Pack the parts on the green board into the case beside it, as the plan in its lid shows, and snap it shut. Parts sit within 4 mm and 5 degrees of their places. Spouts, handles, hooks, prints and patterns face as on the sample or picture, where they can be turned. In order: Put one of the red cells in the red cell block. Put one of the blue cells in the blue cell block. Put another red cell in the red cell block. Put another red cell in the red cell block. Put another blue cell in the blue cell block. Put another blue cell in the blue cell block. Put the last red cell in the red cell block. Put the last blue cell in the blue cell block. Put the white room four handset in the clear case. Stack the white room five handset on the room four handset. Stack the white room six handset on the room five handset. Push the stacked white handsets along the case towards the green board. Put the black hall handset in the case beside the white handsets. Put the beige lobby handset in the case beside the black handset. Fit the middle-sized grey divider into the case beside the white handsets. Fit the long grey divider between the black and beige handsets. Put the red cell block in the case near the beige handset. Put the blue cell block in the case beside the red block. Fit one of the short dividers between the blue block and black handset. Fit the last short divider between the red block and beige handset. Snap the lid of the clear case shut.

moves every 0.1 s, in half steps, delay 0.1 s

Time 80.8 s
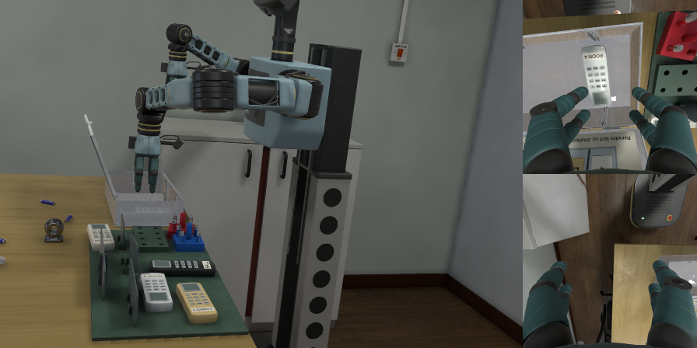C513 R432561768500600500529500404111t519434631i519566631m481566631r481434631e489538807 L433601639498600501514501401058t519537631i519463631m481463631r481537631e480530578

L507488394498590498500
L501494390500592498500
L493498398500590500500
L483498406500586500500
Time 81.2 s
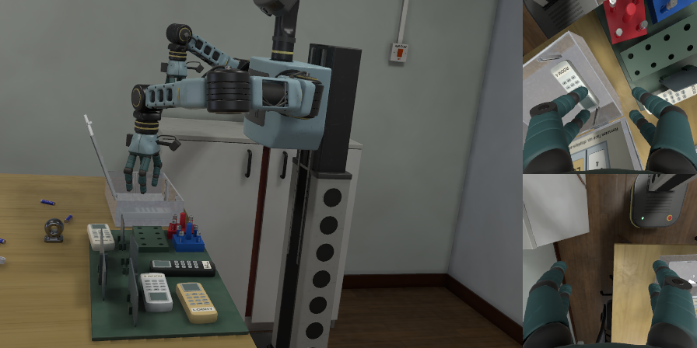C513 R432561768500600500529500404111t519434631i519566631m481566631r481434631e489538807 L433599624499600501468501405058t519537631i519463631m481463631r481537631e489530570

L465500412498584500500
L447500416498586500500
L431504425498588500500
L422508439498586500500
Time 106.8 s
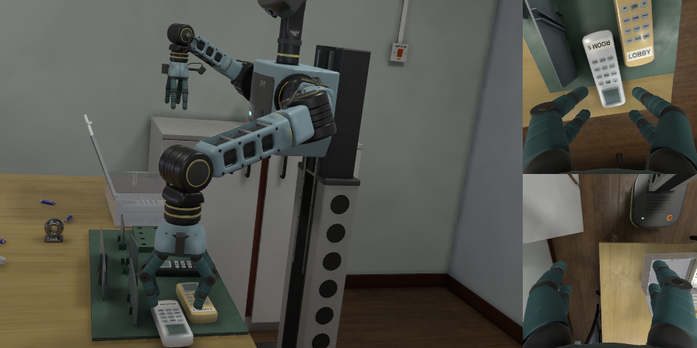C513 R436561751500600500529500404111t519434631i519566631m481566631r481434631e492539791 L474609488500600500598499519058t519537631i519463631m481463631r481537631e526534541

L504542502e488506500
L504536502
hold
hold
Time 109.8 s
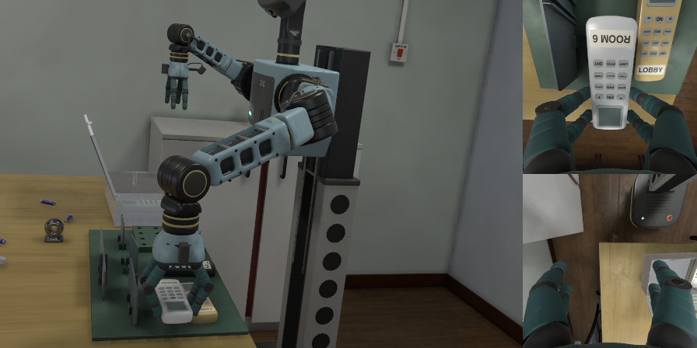C513 R436561751500600500529500404111t519434631i519566631m481566631r481434631e492539791 L473609492500600499596500529044t519530631i519470631m481470631r481530631e529533541

L467444616500548500500
L461464636500556500500
L455480654502562500500
L451490666502564500500
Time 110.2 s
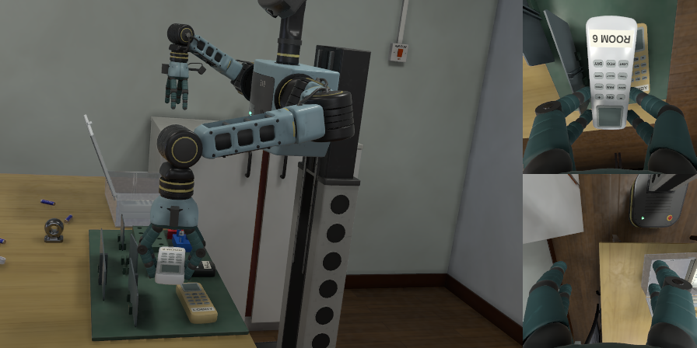C513 R436561751500600500529500404111t519434631i519566631m481566631r481434631e492539791 L467602511500600498600500503044t519530631i519470631m481470631r481530631e537533541

L451496672502566500500
L451498676502566500500
L451498676502566500500
L451498678502564500500
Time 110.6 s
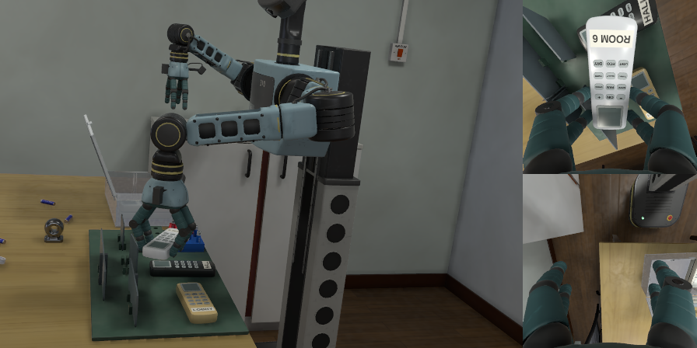C513 R436561751500600500529500404111t519434631i519566631m481566631r481434631e492539791 L459602536500600498595499470044t519530631i519470631m481470631r481530631e535532541

L451498678502564500500
L451500678502562500500e414474507
L451500678502562500500
L451500678502560500500
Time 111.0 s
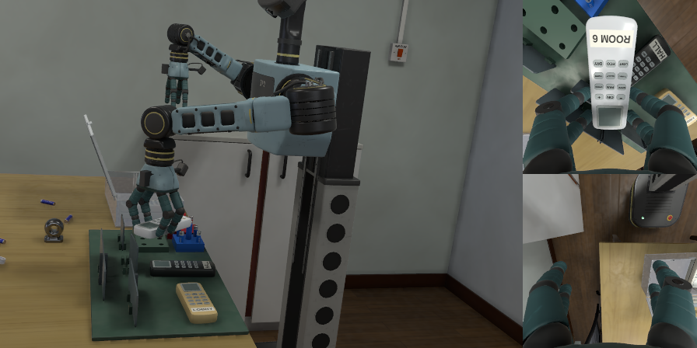C513 R436561751500600500529500404111t519434631i519566631m481566631r481434631e492539791 L451602562499600498581499441044t519530631i519470631m481470631r481530631e523529541

L451502678502558498500
L451500678504556500500
L451502678504554500500
L451500680504550500500e365488571
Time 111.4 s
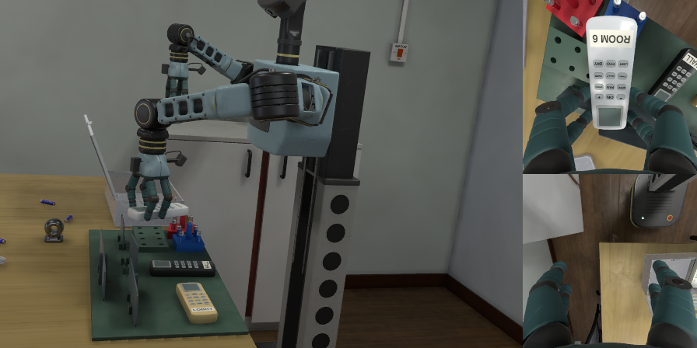C513 R436561751500600500529500404111t519434631i519566631m481566631r481434631e492539791 L443602588499600498560499420044t519530631i519470631m481470631r481530631e504526547

L451500680502544500500e365486587
L451500680502540500500e369482603
L453502680502534500500e377490615
L453500676502528500500e389498623
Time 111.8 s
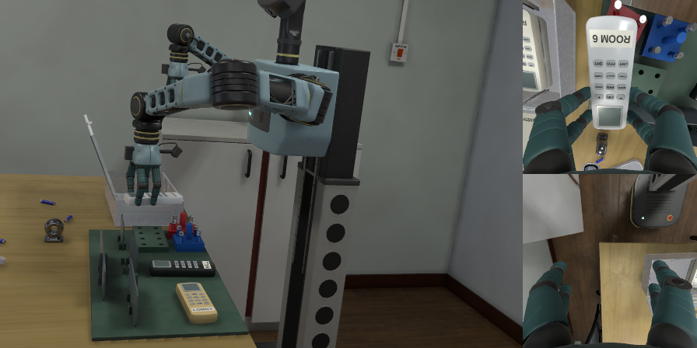C513 R436561751500600500529500404111t519434631i519566631m481566631r481434631e492539791 L435602615499600498541498409044t519530631i519470631m481470631r481530631e484524561

L457500666502520500500
L461500650
L471500618504508502500
L479502588
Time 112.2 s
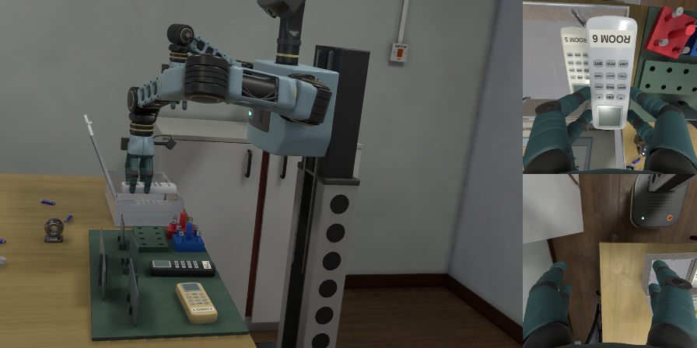C513 R436561752500600500529500404111t519434631i519566631m481566631r481434631e492539791 L428602637500600498533498406044t519530631i519470631m481470631r481530631e471525578

L485512562
L490520544
L496520528
L498512516500500500500
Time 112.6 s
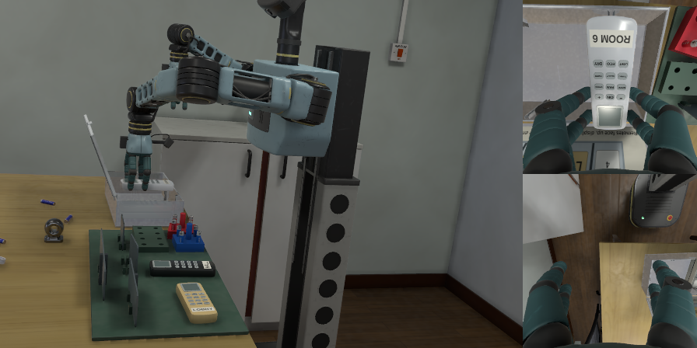C513 R436561752500600500529500404111t519434631i519566631m481566631r481434631e492539791 L426604646499600499532499405044t519530631i519470631m481470631r481530631e468527585

hold
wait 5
L504500498
hold
hold
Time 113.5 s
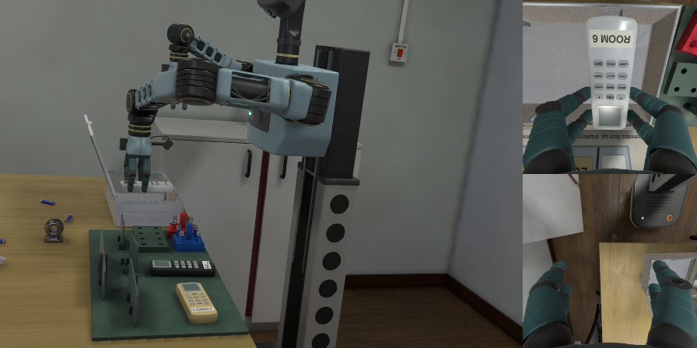C513 R436561752500600500529500404111t519434631i519566631m481566631r481434631e492539791 L426605647499600499532499405044t519530631i519470631m481470631r481530631e467528586

hold
L504508498
L504520498502500502500
L504532498
L502540498
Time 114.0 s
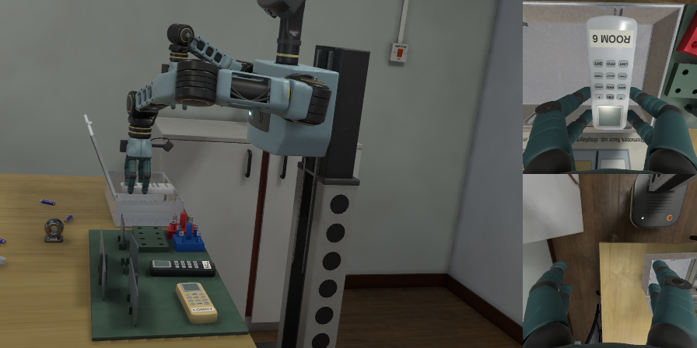C513 R436561752500600500529500404111t519434631i519566631m481566631r481434631e492539791 L426607647499600499532500405044t519530631i519470631m481470631r481530631e467529586

L502536498
L502530498
L502518498
hold
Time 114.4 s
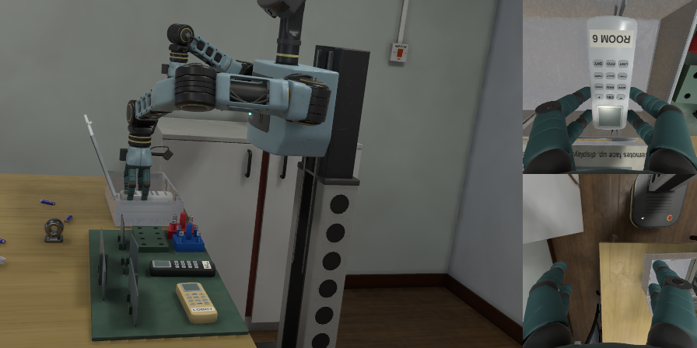C513 R436561752500600500529500404111t519434631i519566631m481566631r481434631e492539791 L426612646498600499532500405044t519530631i519470631m481470631r481530631e467531586

hold
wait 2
L502502500t500492499i500514497m500514497r500486497
Lt500501500i500501500m500501500r500501500
Lt500502500i500498500m500498500r500502500
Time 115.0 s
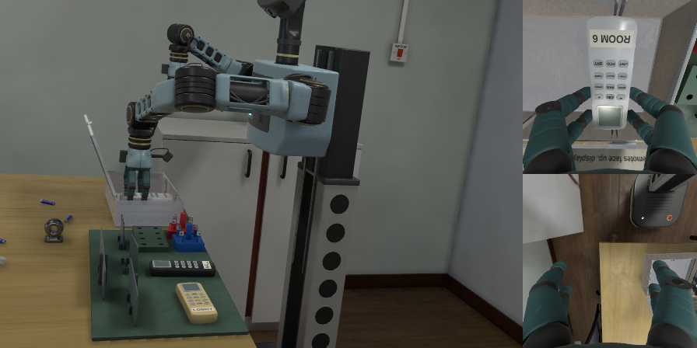C513 R436561752500600500529500404111t519434631i519566631m481566631r481434631e492539791 L426613647498600500532500405045t519531631i519470631m481469631r481530631e467532587

L502494498t500504500i500496500m500496500r500504500
L504476498t500510500i500489500m500489500r500510500
L502456500t500523500i500477500m500478500r500522500
L502446514t500525500i500473500m500474500r500526500
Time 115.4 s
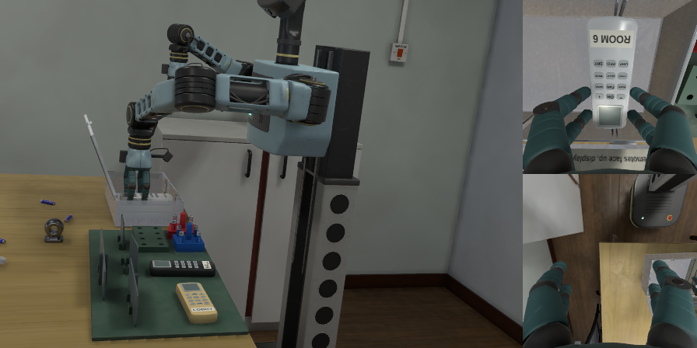C513 R436561752500600500529500404111t519434631i519566631m481566631r481434631e492539791 L426612647498600500532500405060t519539631i519463631m481462631r481538631e467531586

L500448532e494470526
L499464570500500498500e485456570
L497478602i500496499e481456604
L497490622e481474622
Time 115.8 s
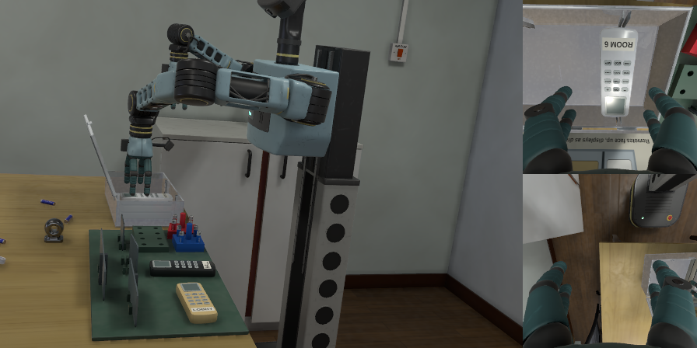C513 R436561751500600500529500404111t519434631i519566631m481566631r481434631e492539791 L426605652499600500532500405105t519561631i519439631m481440631r481560631e465525593

L497500626502502498500e485498622
L497516600e491518596
L499536570
L502560536
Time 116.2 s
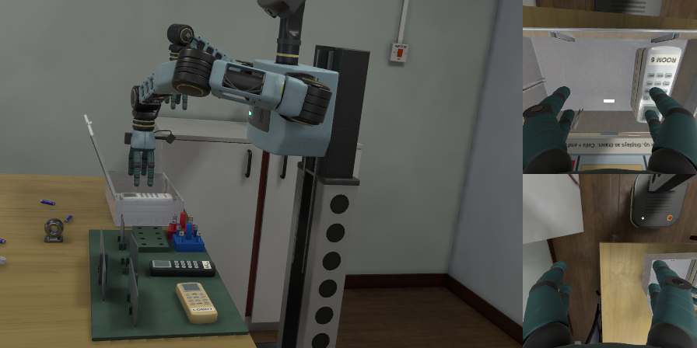C513 R436561752500600500529500404111t519434631i519566631m481566631r481434631e492539791 L425605670500600500532499405106t519561631i519439631m481439631r481561631e463526610

L502578514
L504586502
L504582498
L506562492
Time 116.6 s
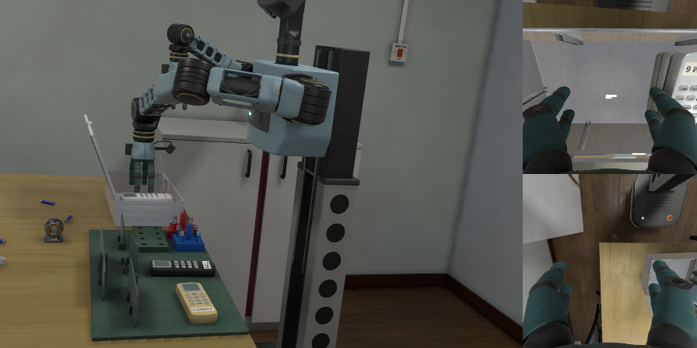C513 R436561751500600500529500404111t519434631i519566631m481566631r481434631e492539791 L425617673500600500532500405106t519561631i519439631m481439631r481561631e463533613

L508538484
L510518478
L510506474
L510502472e500480486
